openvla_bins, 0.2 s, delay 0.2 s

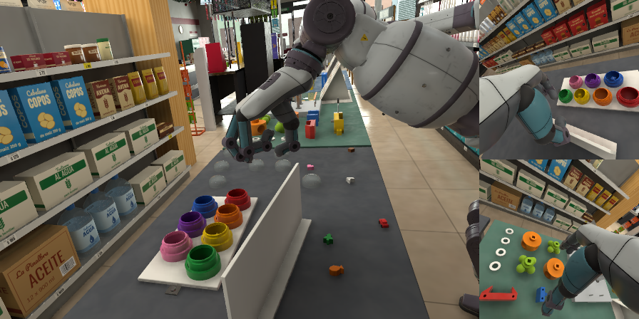R 280 -393 1310, 12 93 35, -80 -12 58, 119, tips 21 -14 152, 30 130 154, 6 130 155. L 48 1 578, 10 93 36, 95 -20 25, 26, tips 24 -26 133, 25 -91 135, 9 -55 92. Base. Camera 402, -12 -93 -35

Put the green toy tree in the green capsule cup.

128 128 128 128 128 128 255 128 128 128 128 128 128 128 128 128 152 131 126 125 103 117 57 128 128 128 128 128 128 128 128 128 128 128 128
